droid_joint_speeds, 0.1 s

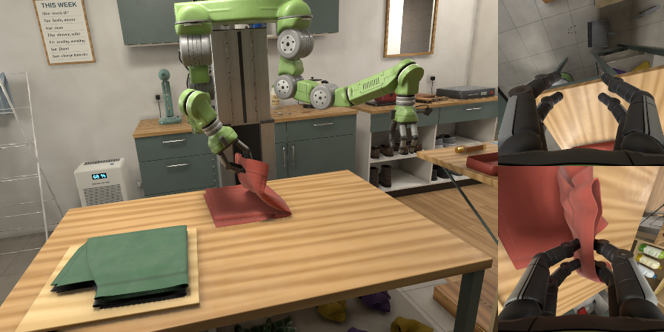R joints 7 -28 65 80 148 157 28, 418 -110 152, 0 52 -85, -6 85 52, 3, tips 18 -5 146, 18 13 147, -18 14 147, -18 -6 145. L joints 38 -12 76 47 122 146 -112, 420 464 149, 0 0 -100, 97 -26 0, 60, tips 18 38 147, 18 -38 147, -18 -38 147, -18 38 147. Torso joints 739. Base. Camera 1427 -286 488, -93 18 -31, 21 98 -7

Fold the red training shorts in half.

[0.43, 0.14, -0.27, -0.16, 0.38, -0.11, -0.27, 1.00, 0.000, 0.000, 0.000, 0.000, 0.000, 0.000, 0.000, 0.000, 0.000, 0.000, 0.000, 0.000, 0.00, 0.00, 0.00, 0.00, 0.00, 0.00, 0.00, 0.52, 0.000, 0.000, 0.000, 0.000, 0.000, 0.000, 0.000, 0.000, 0.000, 0.000, 0.000, 0.000, 0.000, 0.000, 0.000, 0.00]
